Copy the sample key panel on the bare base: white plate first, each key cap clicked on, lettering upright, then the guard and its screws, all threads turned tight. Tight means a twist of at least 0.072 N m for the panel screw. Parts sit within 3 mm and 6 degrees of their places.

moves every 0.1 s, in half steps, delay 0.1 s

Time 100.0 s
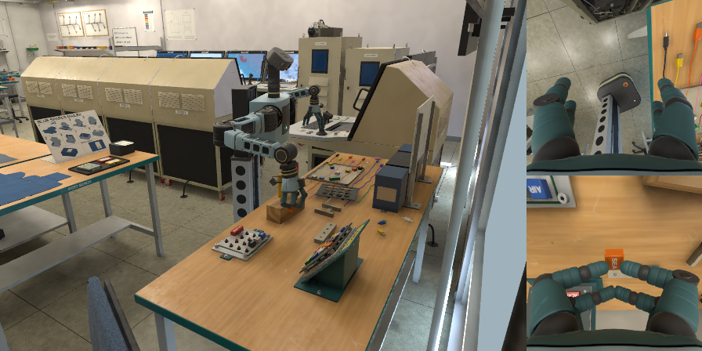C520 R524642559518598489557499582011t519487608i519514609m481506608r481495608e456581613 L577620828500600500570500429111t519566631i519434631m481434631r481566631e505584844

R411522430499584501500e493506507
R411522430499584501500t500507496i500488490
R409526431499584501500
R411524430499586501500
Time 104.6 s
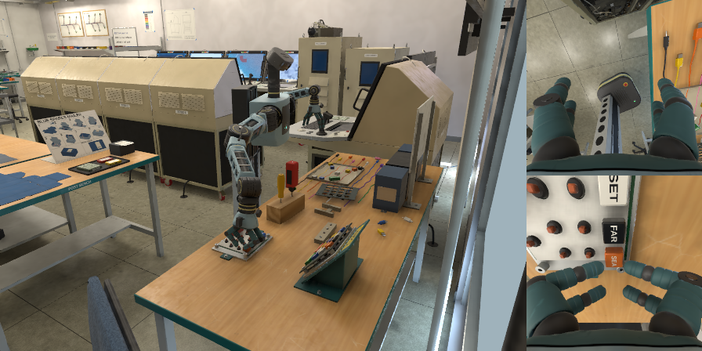C520 R477660523489598483586500448022t519481609i519519609m481519609r481481609e469583604 L577620828500600500570500429111t519566631i519434631m481434631r481566631e505585844

R542456524500478500500e464496520
R572452542500462500500
R600450558500448500500
R618452568500438500500
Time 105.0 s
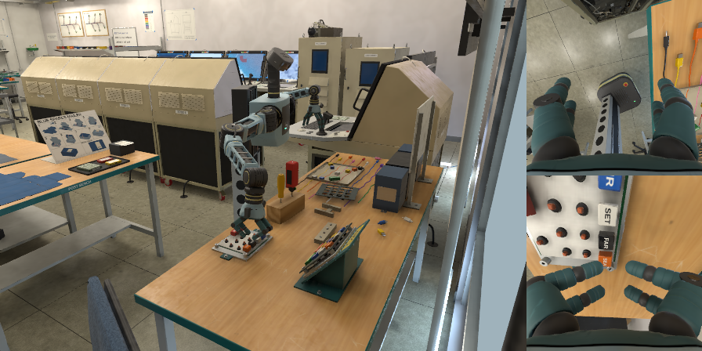C520 R486653528492598481593500462024t519480609i519520609m481520609r481480609e464582607 L577620828500600501570500429111t519566631i519434631m481434631r481566631e505585844

R625456573500434500500
R624458576501432499500
R623460580501432499500e497500503
R623464583501430499500e501502499
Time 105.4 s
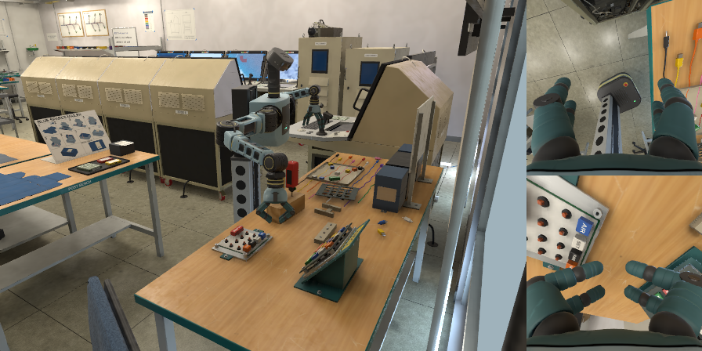C520 R508644541500598478600501502024t519480609i519520609m481520609r481480609e459580610 L577620828500600501570500429111t519566631i519434631m481434631r481566631e505585844

R621466584501430499500e512504492
R620470588501428499500
R618472592501428499500
R615476598501426499500
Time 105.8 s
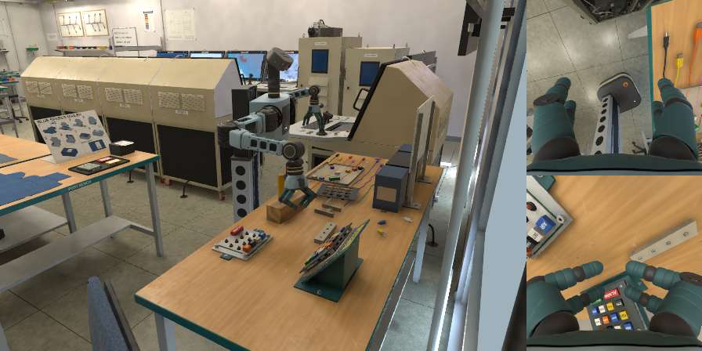C520 R530638556509598480590501544024t519480609i519520609m481520609r481480609e461580609 L577620828500600501570500429111t519566631i519434631m481434631r481566631e505585844

R611480602503426497500
R606484606503426497500
R603486612501426499500e549502476
R599488616503426500500e556502475
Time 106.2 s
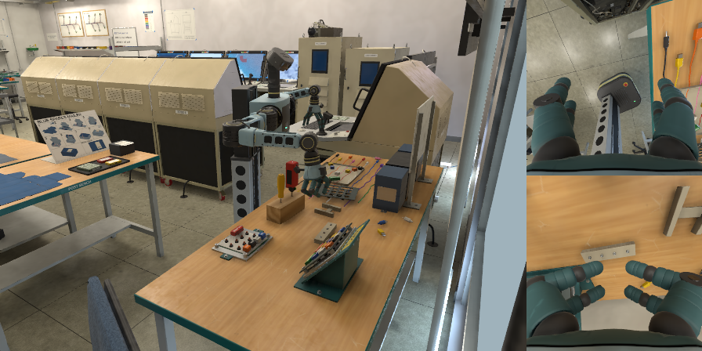C520 R550635574517598486561500579024t519480609i519520609m481520609r481480609e467579605 L577620828500600500570500429111t519566631i519434631m481434631r481566631e505585844

R596490618503426500500e562502473
R590494621501426499500
R586496625501426499500
R581498629501426499500
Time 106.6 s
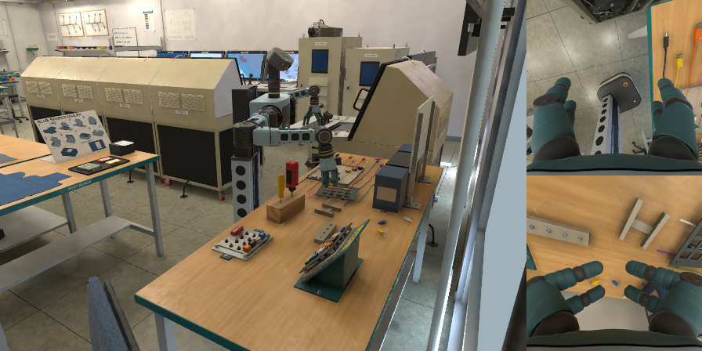C520 R567633596521598495519501598024t519480609i519520609m481520609r481480609e477579601 L577620828500600500570500429111t519566631i519434631m481434631r481566631e505585844

R577498633501428499500
R571500633501428499500
R565502636501430499500e601496491
R561506640503430500500e606492500 Le500496500
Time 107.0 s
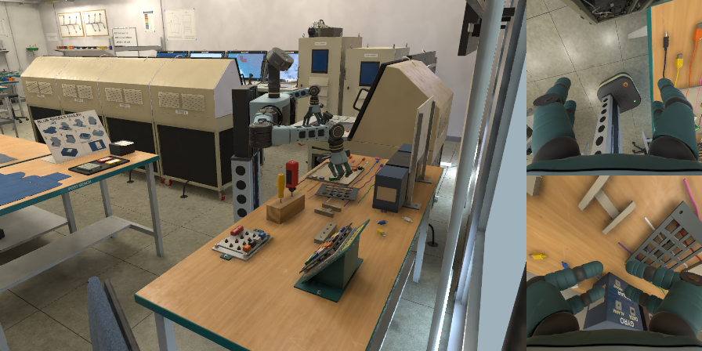C520 R581633619521598505475501597024t519480609i519520609m481520609r481480609e493579597 L577620828500600500570500429111t519566631i519434631m481434631r481566631e505585844

R555508642503432500500
R550512642501434499500
R544516645501434499500
R540520646501436499500
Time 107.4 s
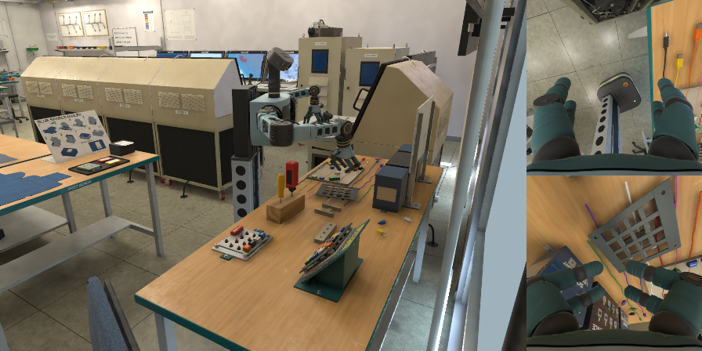C520 R591635645517598513437500578024t519480609i519520609m481520609r481480609e513578598 L577620828500600501570500429111t519566631i519434631m481434631r481566631e505584843

R535522647503438500500e616504546
R530526647503440500500e614504558
R524530647501440499500
R521534647501442499500
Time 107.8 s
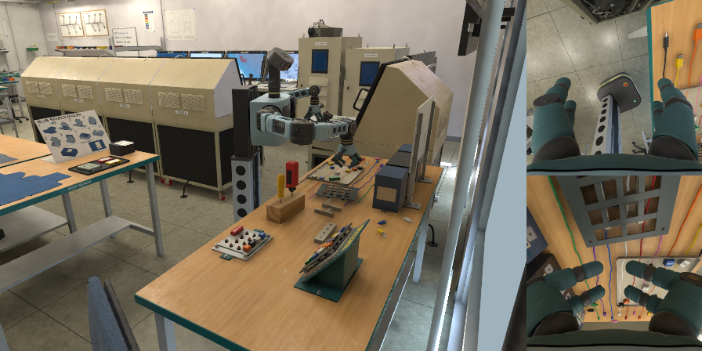C520 R597639671510598518413499548024t519480609i519520609m481520609r481480609e534579607 L577620828500600501570500429111t519566631i519434631m481434631r481566631e505584844

R517538645501442499500
R514542645501444499500
R509544645501446499500
R507546643502448496500
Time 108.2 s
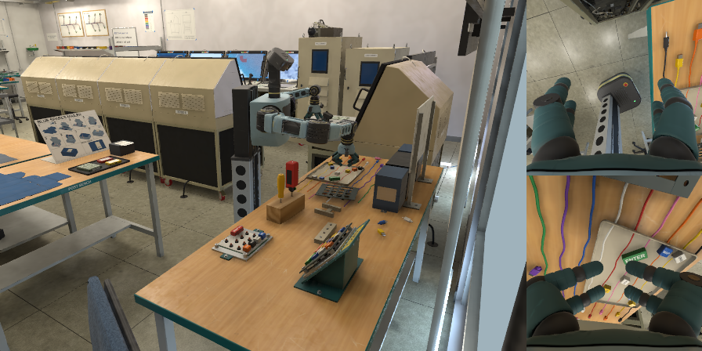C520 R601646697502598521401499515024t519480609i519520609m481520609r481480609e552582622 L577620828500600500570500429111t519566631i519434631m481434631r481566631e505585843

R506546639502448496500
R504542622501454499500
R503532595501466499500
R501520559501478499500
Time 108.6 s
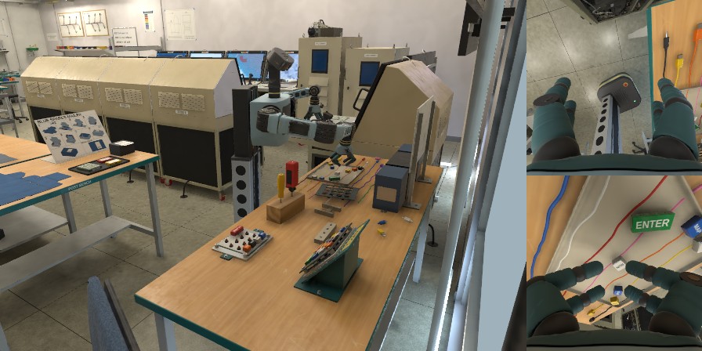C520 R602654721495598520401499484024t519480609i519520609m481520609r481480609e564588643 L577620828500600500570500429111t519566631i519434631m481434631r481566631e505585843

R499510528
hold
R499500501
hold
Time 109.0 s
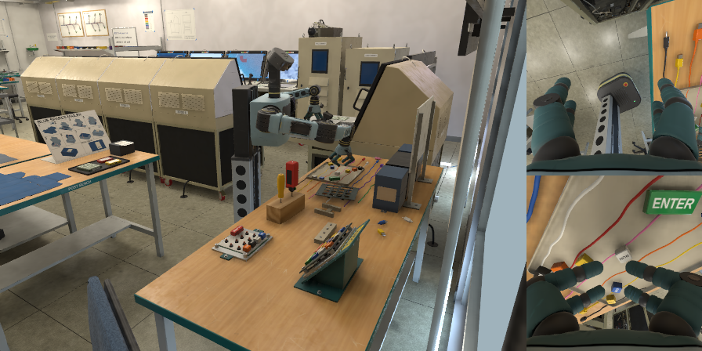C520 R602656727494598520403499477024t519480609i519520609m481520609r481480609e565590651 L577620828500600500570500429111t519566631i519434631m481434631r481566631e505585843

hold
B499502505
B496507518
B493513535
B490518550
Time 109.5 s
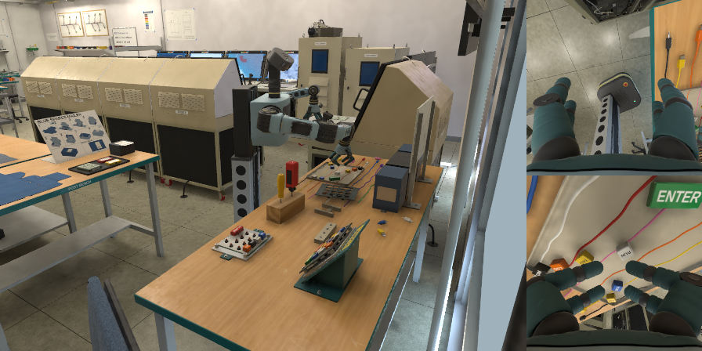C520 R602656730494598521403500475024t519480609i519520609m481520609r481480609e567590654 L575620830500600501572501431111t519566631i519434631m481434631r481566631e502585845

R496498504499500499500 B487522559
B487522560
B489519553
B492514539
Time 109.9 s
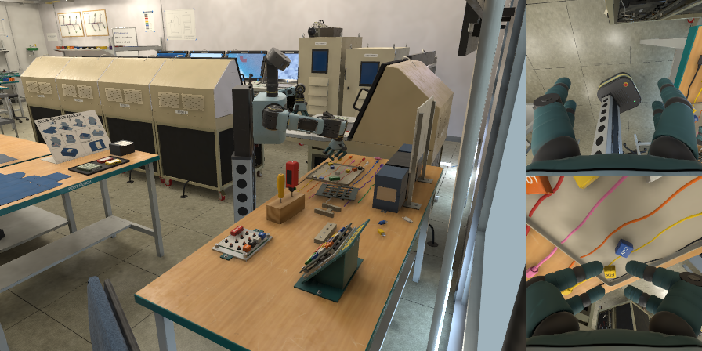C520 R596656761491598519410500457024t519480609i519520609m481520609r481480609e577590681 L550621855500600500584500445111t519566631i519434631m481434631r481566631e474585855

B495508521
hold
hold
hold
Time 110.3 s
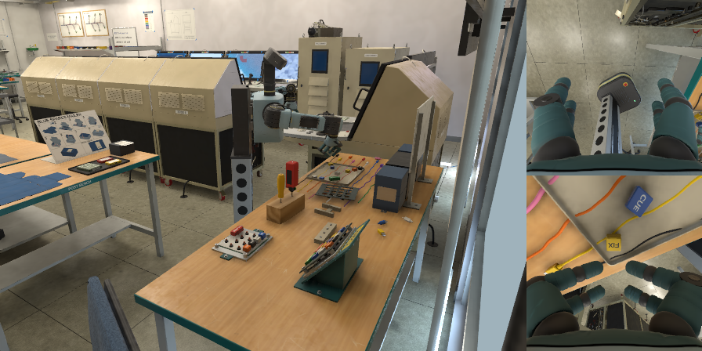C520 R593656769490598518412500452024t519480609i519520609m481520609r481480609e578590686 L542620860500600500587500450111t519566631i519434631m481434631r481566631e468585856

hold
hold
hold
hold
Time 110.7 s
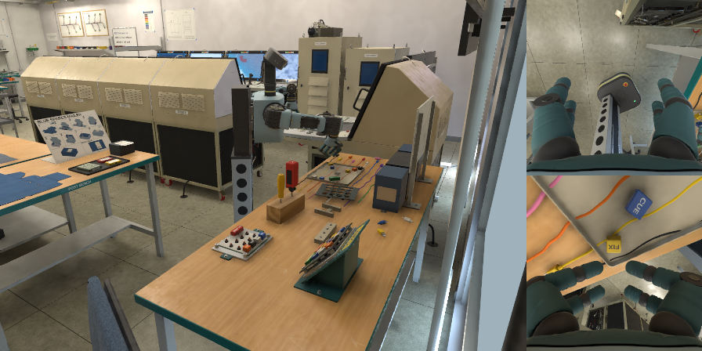C520 R593656769490598518412500453024t519480609i519520609m481520609r481480609e578590686 L543620860500600500586500450111t519566631i519434631m481434631r481566631e469585856

R499502499
R499514499
R499528499
R499538499
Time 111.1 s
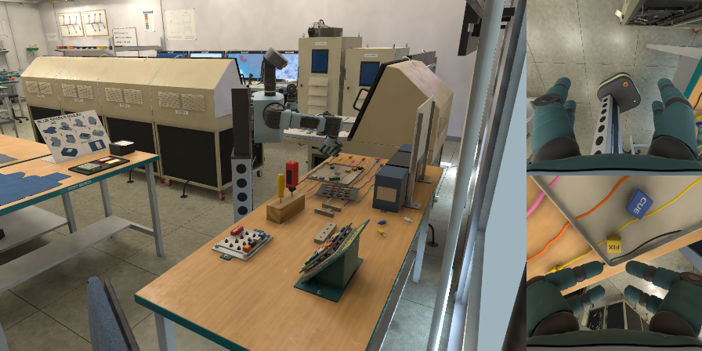C520 R593657769490598518412500453024t519480609i519520609m481520609r481480609e578590686 L543620860500600500586500450111t519566631i519434631m481434631r481566631e469585856

R497540497
R499536499
R500528497t500505500i500495500m500495500r500505500
R499516499
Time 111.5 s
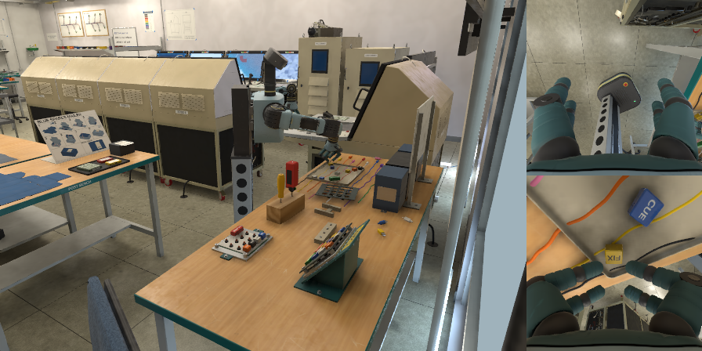C520 R593665769490598518412500453024t519481609i519520609m481520609r481480609e577594688 L543620860500600500586500450111t519566631i519434631m481434631r481566631e469585856

Ri500495500r500505500
Rt500505500i500495500m500495500r500505500
Rt500500501i500500501r500505500
Rt500499500i500501500m500496500r500505500
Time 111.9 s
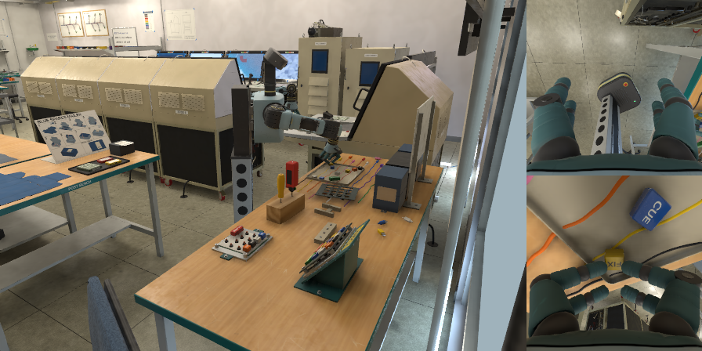C520 R593666769490598518412500453014t519485609i519516609m481515609r481486609e577595688 L543620860500600500586500450111t519566631i519434631m481434631r481566631e469585856

Rm500495500r500505500
Rr500505500
Rm500496500r500505500
Rm500496500r500504500
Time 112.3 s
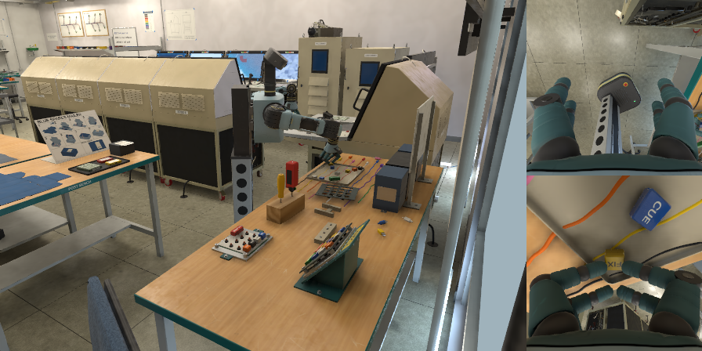C520 R593666769490598518412500453015t519485609i519516609m481510609r481492609e577595688 L543620860500600500586500450111t519566631i519434631m481434631r481566631e469585856

Rm500496500
Rt500501499i500498499m500499499r500502498
R497496497t500503499i500496498m500497498r500504497
R499482496t500503499i500495498m500497497
R500466492
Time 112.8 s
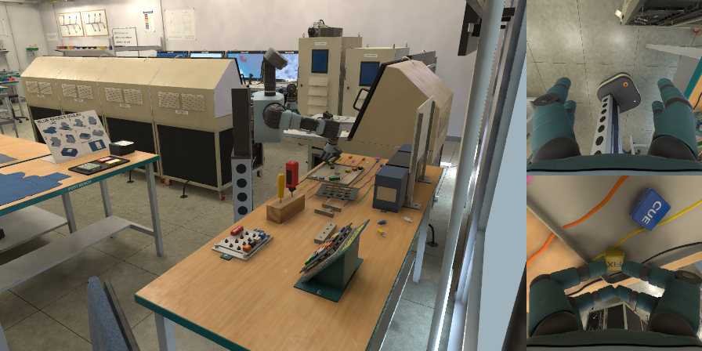C520 R593666769490598518412500453014t519485608i519515608m481507609r481494609e577595688 L543620860500600500586500450111t519566631i519434631m481434631r481566631e469585856

R501458472500506500500t500502499i500496498m500496497r500504497
R505458446500512500500t500503498m500495497r500505497
R511462408500520500500t500504498i500495497r500506496
R515464380500526500500i500494497m500494496
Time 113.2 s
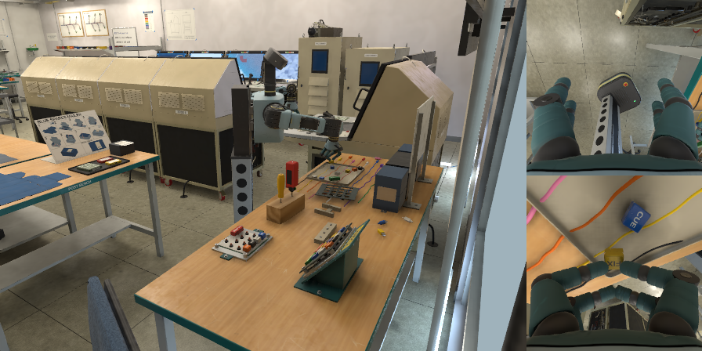C520 R593660765491598519410500456011t519486608i519514608m481507608r481495609e577591682 L543620860500600500586500450111t519566631i519434631m481434631r481566631e469585856

R515468360500530500500t500504497i500493496r500507495
R513468355499532501500t500505497m500493495
R510470352499532501500i500492495m500492495r500508495
R509470353500532503500t500506497i500491494m500492494r500508494
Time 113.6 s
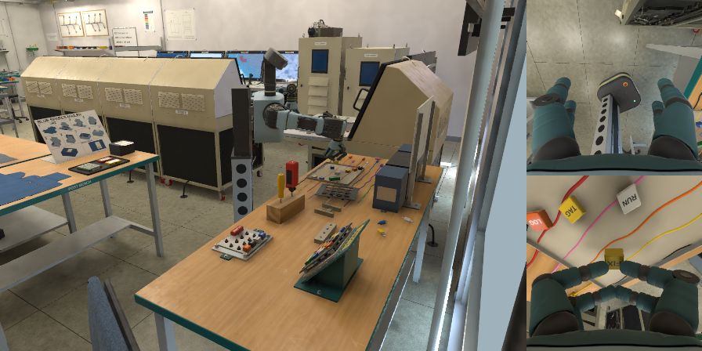C520 R597653742495598521404501472011t519486608i519514609m481507608r481496608e574587659 L543620860500600500586500450111t519566631i519434631m481434631r481566631e469585856

R506472353500534503500t500506496m500491493r500509493
R500472353499536501500i500490493
R496474351499536501500t500507495i500489492m500490492r500510492e409476402
R490476351499536501500
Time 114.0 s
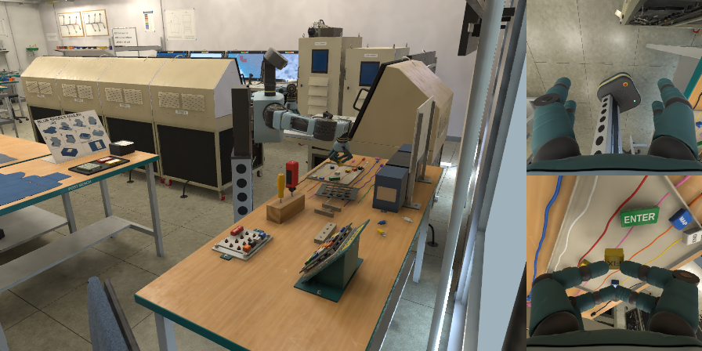C520 R598648716499598522400501493011t519487608i519514609m481507608r481496609e561584638 L543620860500600500586500450111t519566631i519434631m481434631r481566631e469585856

R486478352499538501500
R482478354499538501500
R476480353497540503500
R470482353499540501500
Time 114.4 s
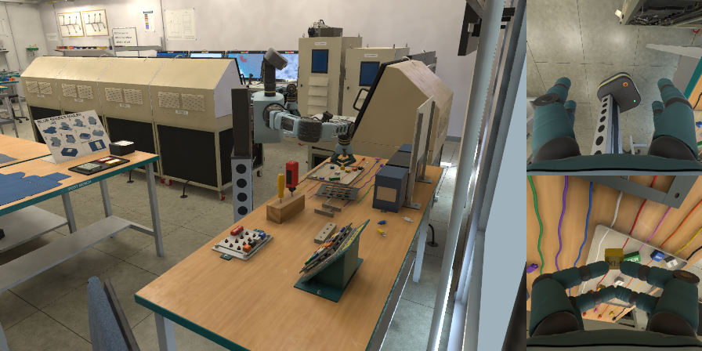C520 R596644689505598521401501517011t519487608i519514609m481507608r481496608e542581622 L543620860500600500586500450111t519566631i519434631m481434631r481566631e469585856

R466486354499542501500
R460488354499542501500
R455490357499544501500
R450494358499544501500
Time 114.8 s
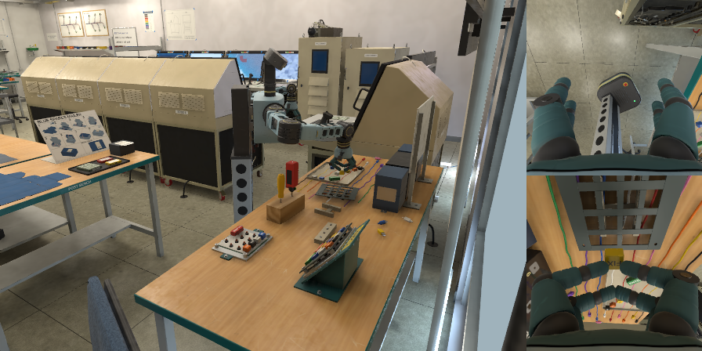C520 R591641663510598520409501541011t519487608i519514609m481507608r481496608e519580615 L543620860500600500586500450111t519566631i519434631m481434631r481566631e469585856

R446496359499546501500
R443498359499546501500e402498509
R439500363499548501500e409502516 Le500504500
R433502366499548501500e417504522
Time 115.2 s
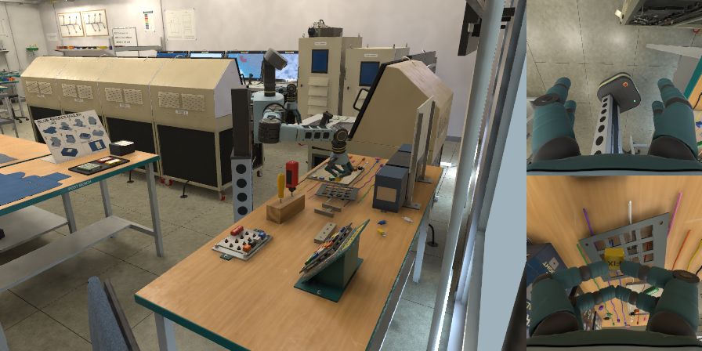C520 R581640634515598516427500568011t519487608i519514609m481507608r481496608e495579616 L542620860500600500586500450111t519566631i519434631m481434631r481566631e469585856

R427504368499548501500e424504524
R422506371499548501500
R416510376499550501500
R411512380499550501500
